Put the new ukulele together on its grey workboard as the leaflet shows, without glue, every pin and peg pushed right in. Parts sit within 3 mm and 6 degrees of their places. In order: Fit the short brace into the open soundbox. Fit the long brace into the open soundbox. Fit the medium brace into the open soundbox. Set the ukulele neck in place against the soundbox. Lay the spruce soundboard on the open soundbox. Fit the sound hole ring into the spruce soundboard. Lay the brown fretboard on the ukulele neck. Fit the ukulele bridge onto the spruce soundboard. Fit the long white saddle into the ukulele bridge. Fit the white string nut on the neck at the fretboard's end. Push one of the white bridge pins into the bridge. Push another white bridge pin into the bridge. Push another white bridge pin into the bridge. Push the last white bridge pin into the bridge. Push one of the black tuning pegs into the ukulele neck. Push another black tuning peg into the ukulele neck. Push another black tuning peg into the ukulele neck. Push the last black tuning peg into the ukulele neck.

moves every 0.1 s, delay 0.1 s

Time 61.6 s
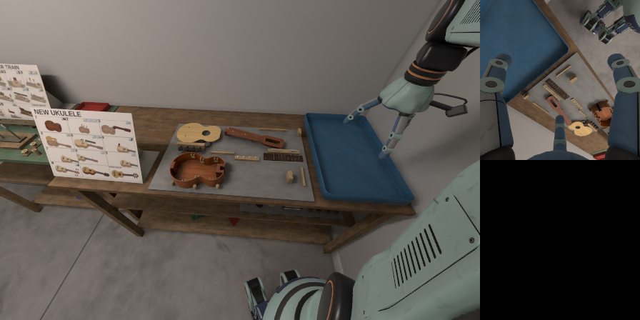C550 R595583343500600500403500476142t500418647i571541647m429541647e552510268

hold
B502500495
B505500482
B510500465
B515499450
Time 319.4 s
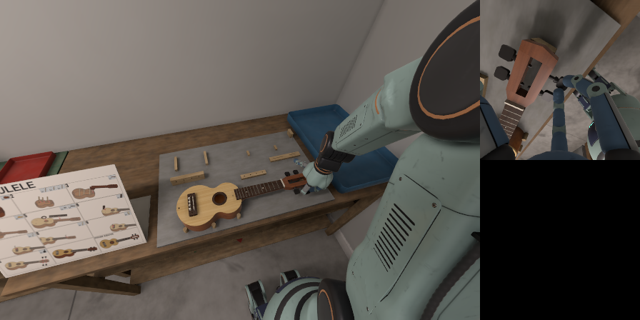C550 R565648339500600508525508403081t500383622i513506648m487505648e552515283

hold
hold
hold
R500500501
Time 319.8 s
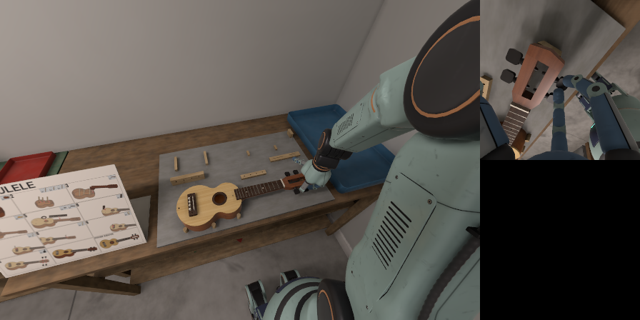C550 R564648340500600508525508403081t500383622i513506648m487505648e552515284

hold
R500500501
hold
hold
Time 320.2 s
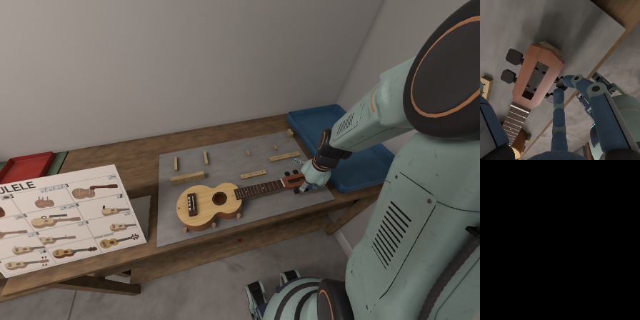C550 R564648340500600508525508403081t500383622i513506648m487505648e552515284

hold
Rt500505505i502501500m496503500
Rt500499499i504502500m495503500
Ri505503501
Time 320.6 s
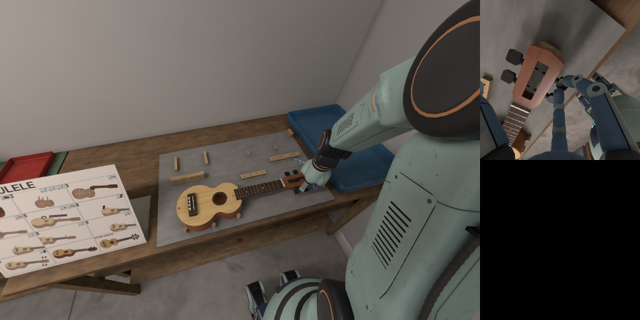C550 R564648340500600508525508403082t500385624i514507648m485507648e552515284

Ri503502500m497502500
Rt500499499i501501499m500502499
hold
Rt500501501i500501499
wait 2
R500493500t500499499m500500499
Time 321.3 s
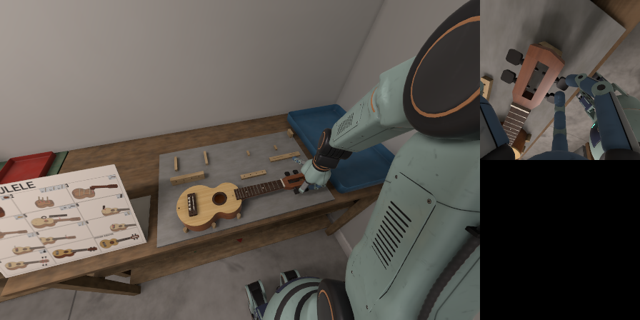C550 R564648340500600508525508403088t500382622i517509647m483509647e552515284

R500486500
R500483499
R500484500t500500501
R500490500
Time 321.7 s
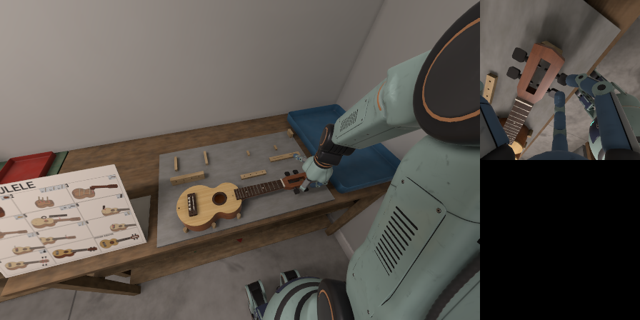C550 R564643340500600509525508403088t500382621i517509647m484509646e551514280

hold
hold
hold
R503491499t500527519i529517499m471517500
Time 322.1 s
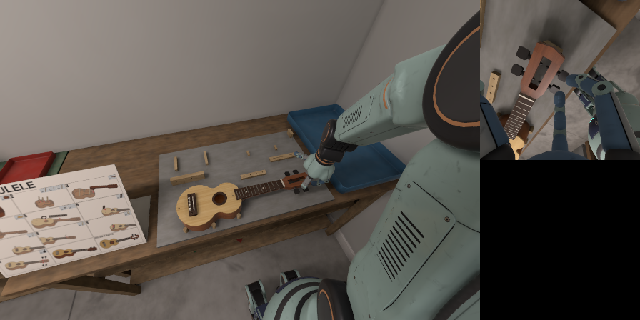C550 R564641340500600508525508403088t500382622i517509647m484509646e551513278

R506480498t500552525i539523500m460523501
R509469496t500533518i544526499m456526499
R512461496t500509506i532519499m468519499
R513459495t500495501i519511498m481511498
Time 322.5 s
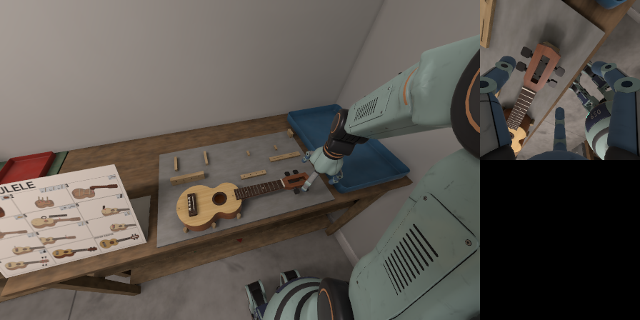C550 R568630339500600509525509404125t500423646i558533648m442533648e550511271

R512461496t500497500
R509470497t500499500
R507479498
R504489499
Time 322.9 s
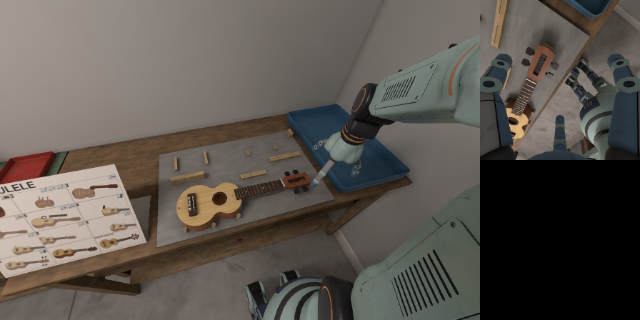C550 R573614338500600509525509404142t500418647i571541647m429541647e547508260

hold
R500500500
hold
hold
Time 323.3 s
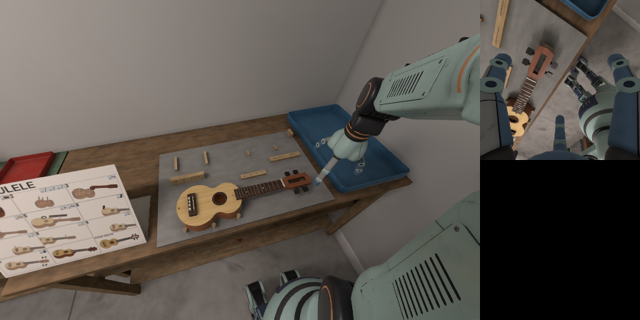C550 R573613338500600508525508403142t500418647i571541647m429541647e547508260

hold
hold
hold
hold
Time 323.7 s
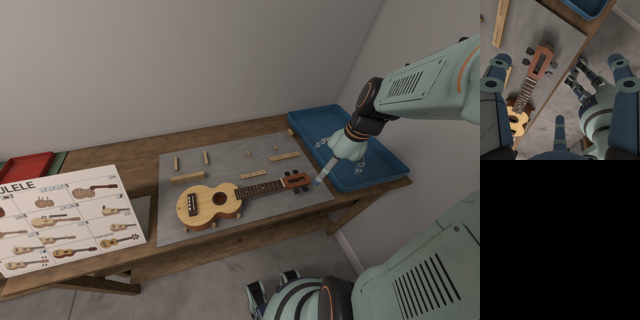C550 R573613338500600508525508403142t500418647i571541647m429541647e547508260

done
